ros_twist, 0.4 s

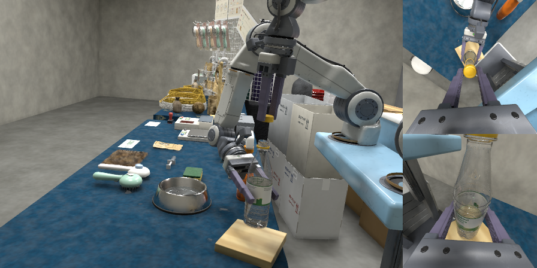R 548 49 143, -46 80 -37, 87 50 -1, 59. L 556 34 339, 5 -5 -100, -68 -73 0, 31. Camera 643 805 468, 8 -97 -24, -99 -10 7

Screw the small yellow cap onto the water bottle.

right_twist: {linear: {x: 0.000, y: 0.000, z: 0.000}, angular: {x: 0.00, y: 0.00, z: 0.00}}
right_gripper: {position: 0.055}
left_twist: {linear: {x: 0.000, y: 0.000, z: 0.000}, angular: {x: 0.00, y: 0.00, z: 0.00}}
left_gripper: {position: 0.026}
